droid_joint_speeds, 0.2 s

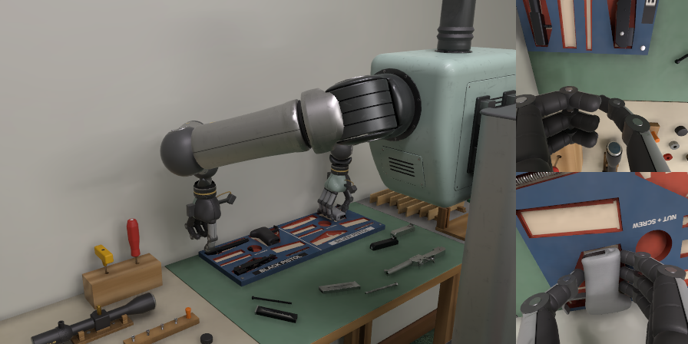R joints 81 28 -120 55 -55 12 40, 636 -314 33, 3 2 -100, 13 99 2, 43, tips 0 -31 145, 23 29 146, 0 29 146, -23 29 146. L joints 69 39 -80 80 -83 -15 126, 567 257 107, 0 -1 -100, -100 4 0, 0, tips 0 0 145, 23 -11 108, 0 -11 108, -23 -11 109. Torso joints 889. Base. Camera -517 913 739, 75 -58 -32, -61 -79 0

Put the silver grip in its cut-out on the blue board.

[0.01, 0.00, 0.00, 0.01, -0.01, 0.01, -0.02, 0.77, 0.000, -0.103, 0.034, 0.000, 0.055, 0.017, 0.000, 0.065, 0.020, 0.000, 0.061, 0.017, 0.00, 0.00, 0.00, 0.00, 0.00, 0.00, 0.00, 1.00, 0.000, 0.000, 0.000, 0.000, 0.000, 0.000, 0.000, 0.000, 0.000, 0.000, 0.000, 0.000, 0.000, 0.000, 0.000, 0.00]
